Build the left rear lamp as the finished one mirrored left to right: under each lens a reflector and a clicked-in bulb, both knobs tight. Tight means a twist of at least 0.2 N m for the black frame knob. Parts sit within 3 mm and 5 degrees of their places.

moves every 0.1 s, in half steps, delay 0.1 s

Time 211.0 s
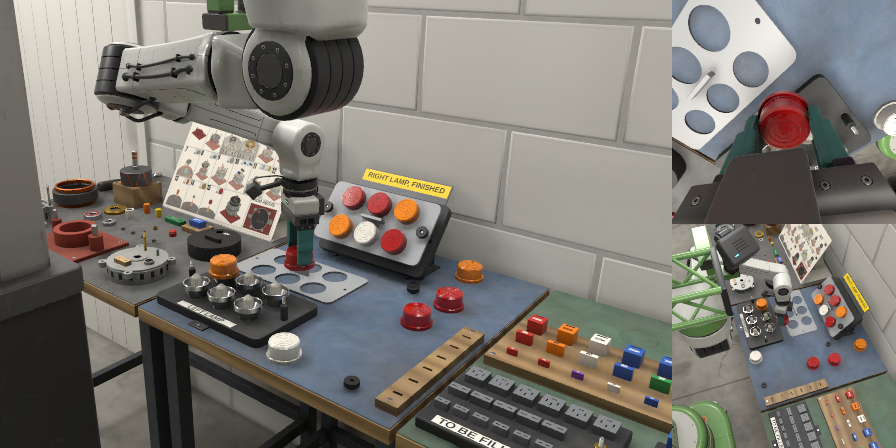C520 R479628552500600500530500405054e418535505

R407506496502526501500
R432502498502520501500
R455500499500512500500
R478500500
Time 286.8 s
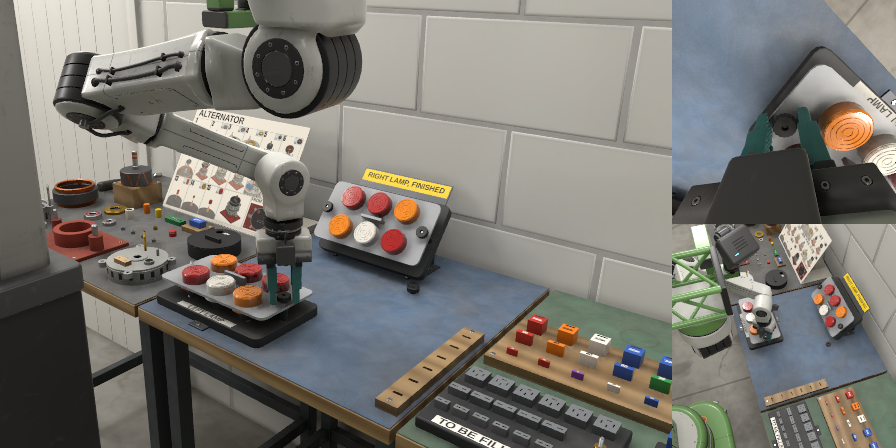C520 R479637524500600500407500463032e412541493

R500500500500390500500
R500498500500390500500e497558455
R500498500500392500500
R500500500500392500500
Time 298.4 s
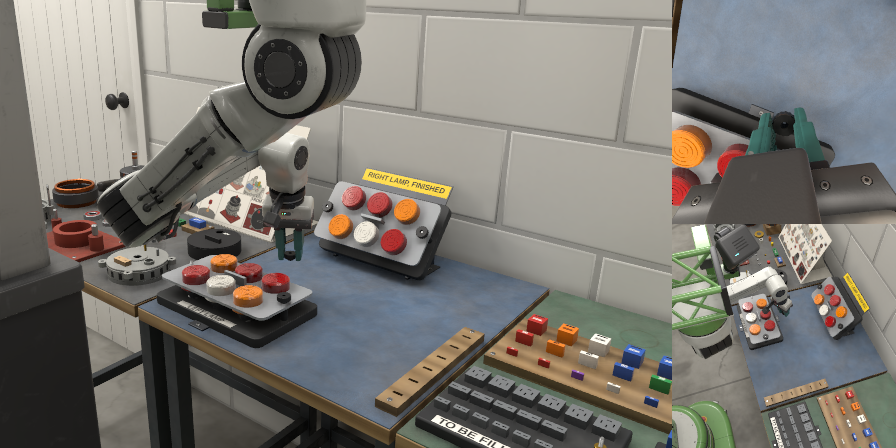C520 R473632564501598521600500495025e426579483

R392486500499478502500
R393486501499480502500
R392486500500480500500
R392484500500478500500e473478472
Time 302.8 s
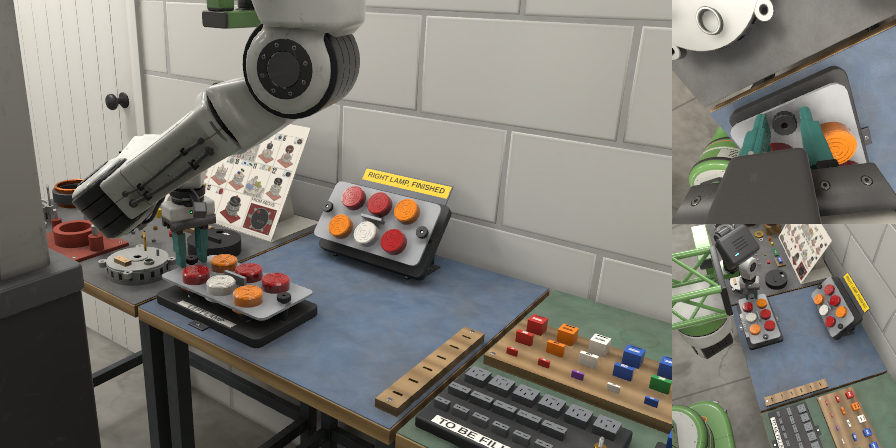C520 R429637564500600500567500574033e423576481

R500500500500398500500e517522499
R500500500500398500500
R500500500500398500500
R500500500500398500500e520522499
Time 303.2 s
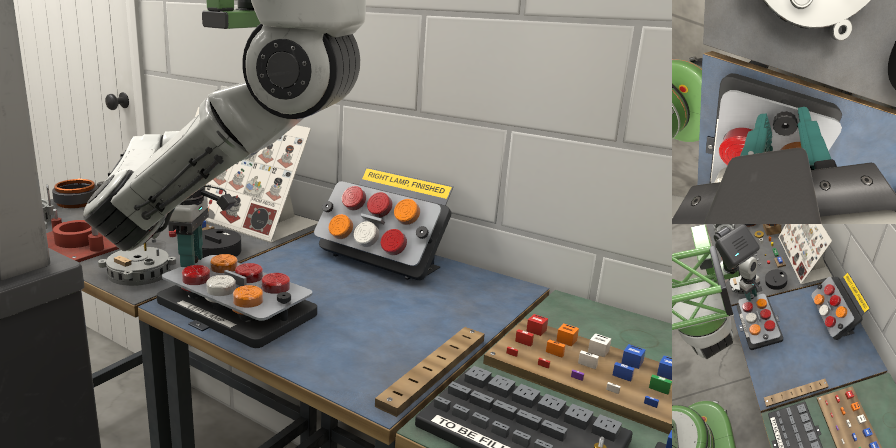C520 R429637564500600500498500600033e427582480

R500498500500398500500
R500498500500398500500
R503500499500398500488e523520501
R501500498500398500500
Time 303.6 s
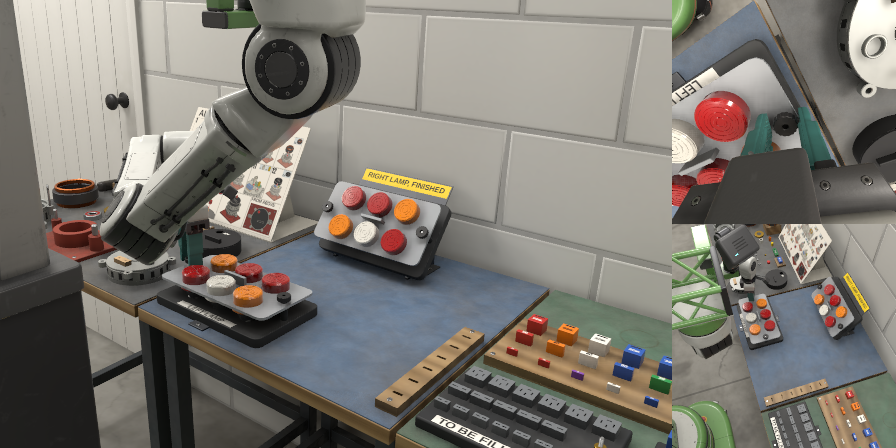C520 R429637564500600500430500571033e432586481

R500500500500412500500
R500500500500484500500e502502501
R501500498500562500500
R501500498500600500500e473478497
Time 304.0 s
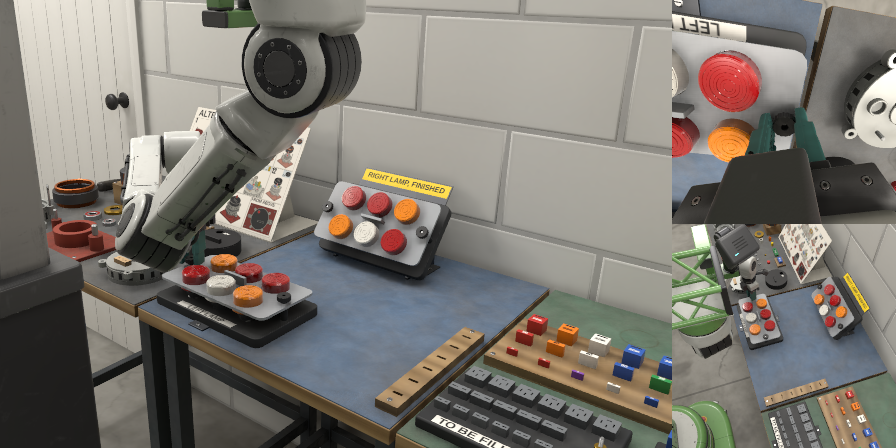C520 R429637564500600500410500544025e433587481

R501500498499606502495
R501500498500608500500
R501500498500608500500e475476498
R501500498500608500500
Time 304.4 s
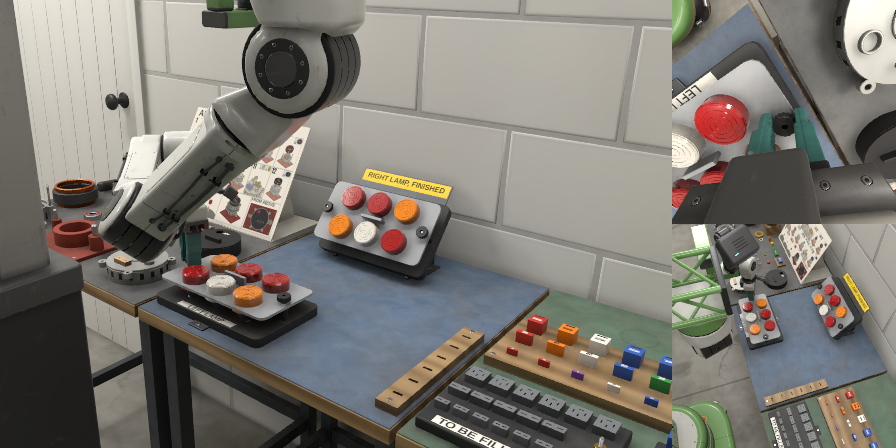C520 R428637564500600500466500594025e428582481

R502500497500608500500e474472499
R502500497500608500500
R502500497500608500500
R502500497499608502500
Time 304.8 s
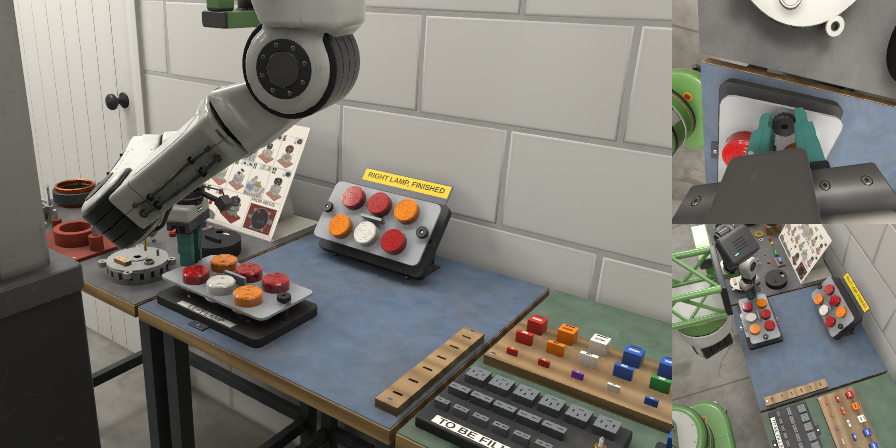C520 R428637564500600501542499591025e423577481

R502500497497610501500e481472504
R502500497497610501500
R502500497497608501500e482472505
R502500497498608499500
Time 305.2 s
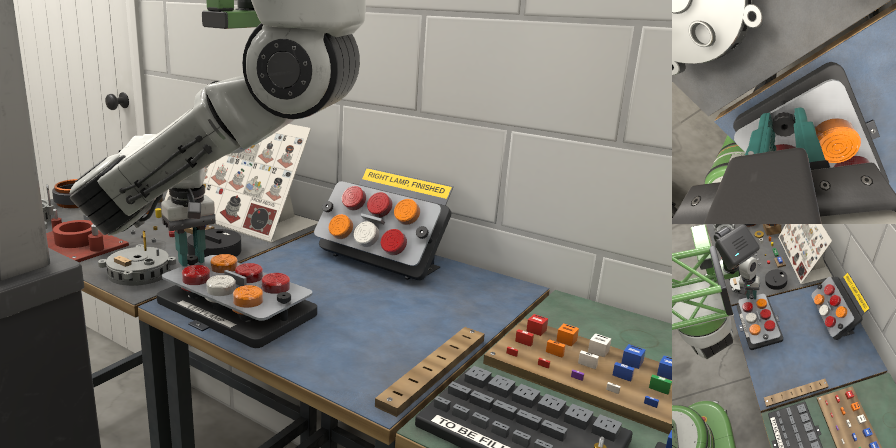C520 R429637564500600501594500533025e419572481

R501500496500608500500
R501500496499608502500e485472504
R501500496499608502500
R501500496499608502500
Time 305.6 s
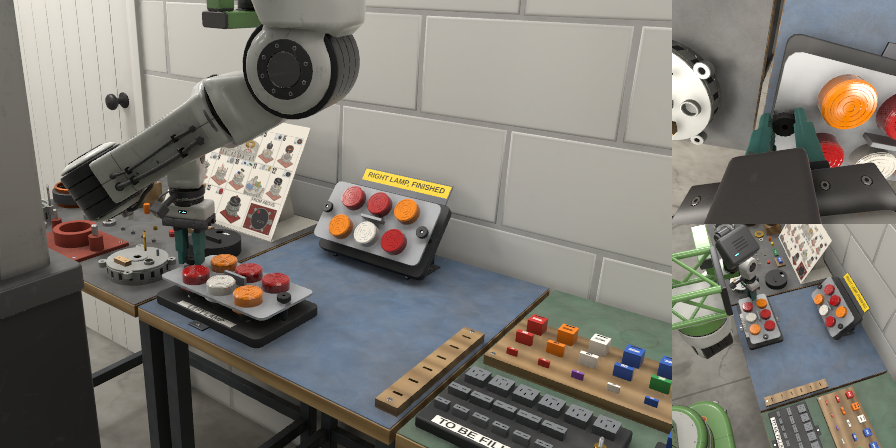C520 R429637564500600501590500457025e417567482

R501500496499608502500
R501500496499608502500e488474507
R501500496499608502500
R501500496498608499500
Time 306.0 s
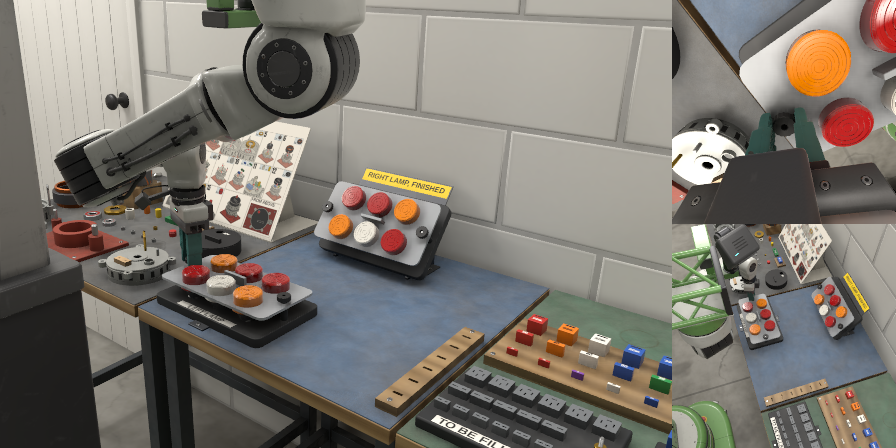C520 R429637564500600501533501406025e415562483

R499500497498608499500
R499500497499608502500e491478506
R499500497499608502500
R499500497500608500500
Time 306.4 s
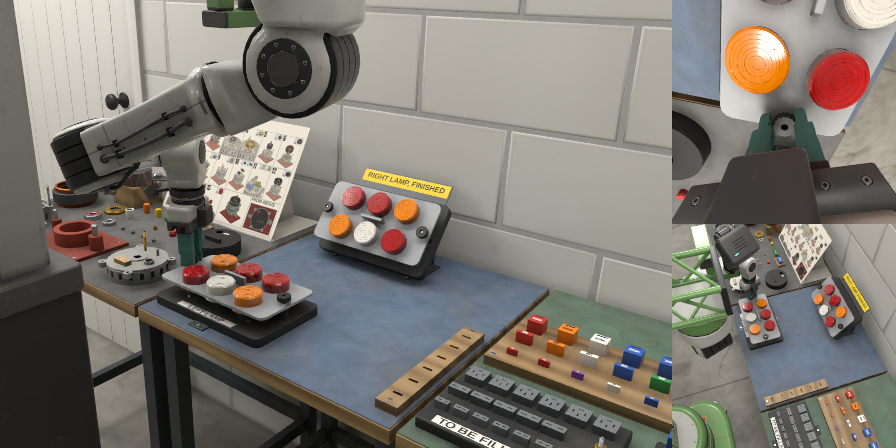C520 R429637564500600500457500410025e413558485

R499500497500608500500
R501500498499606502500e496480509
R501500498499600502500
R501500498500564500500
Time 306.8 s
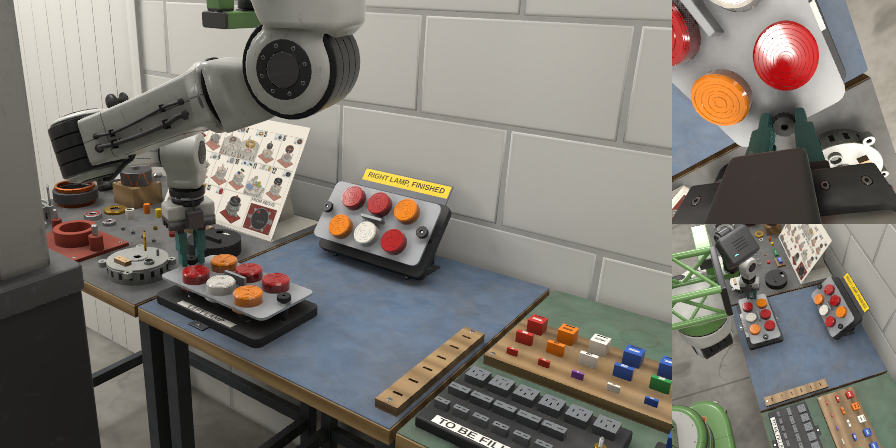C520 R429637564500600500406500467025e412555486

hold
hold
hold
R501500498500480500510
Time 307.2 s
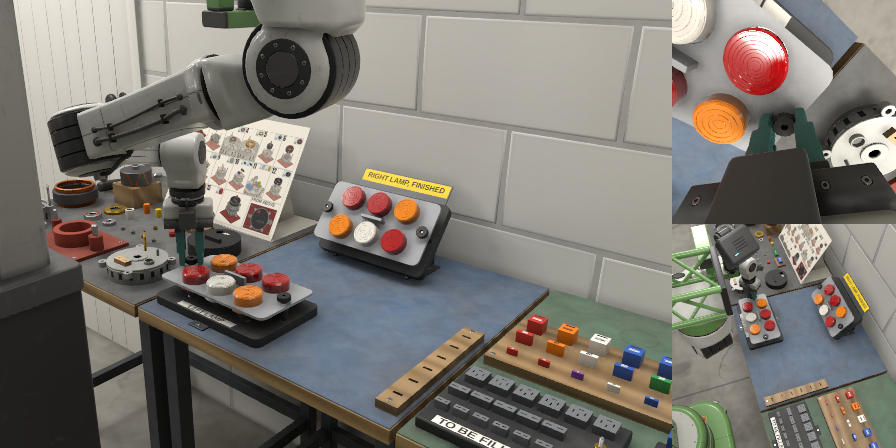C520 R429637564500600500401500485025e412555486

R501500498500456500507
R501500498498426499500e502508497
R501500498498402499500
R500498500500392500500
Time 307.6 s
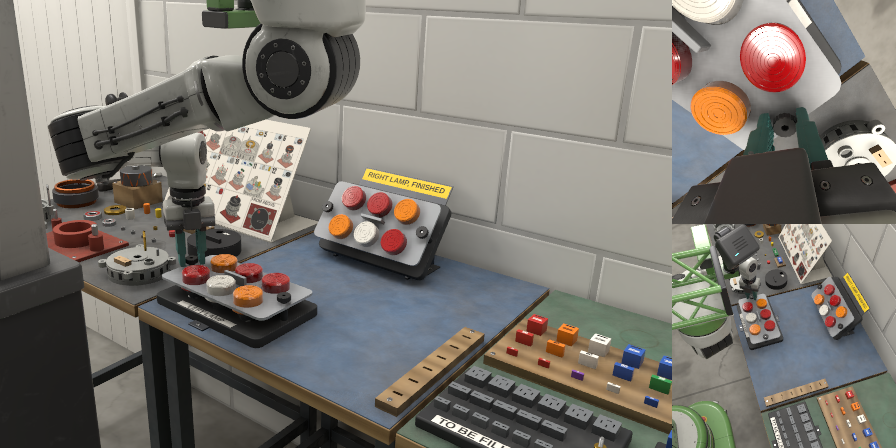C520 R429637564500600500415500448032e413557486

R498500499502390501500e503514492
R500500500502390501500
R500498500500390500500
R500500500500390500500
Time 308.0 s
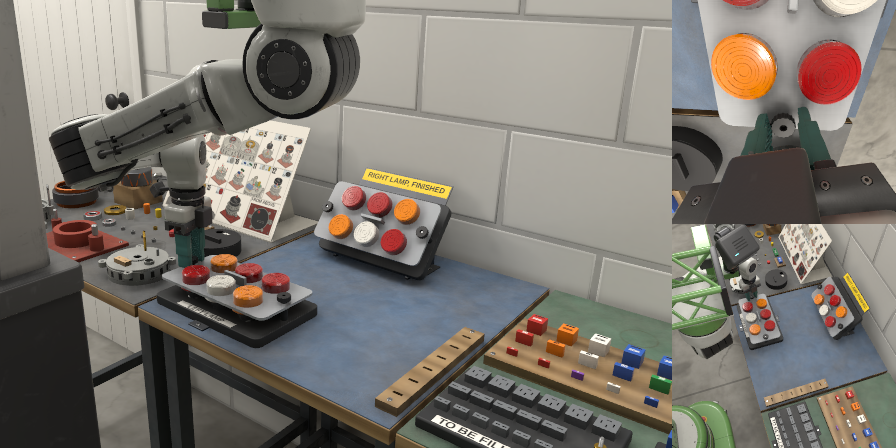C520 R429637564500600500479500402032e414561484

R500500500500390500500e508516496
R500500500500392500500
R500498500500392500500
R501500498500390500500e508520496
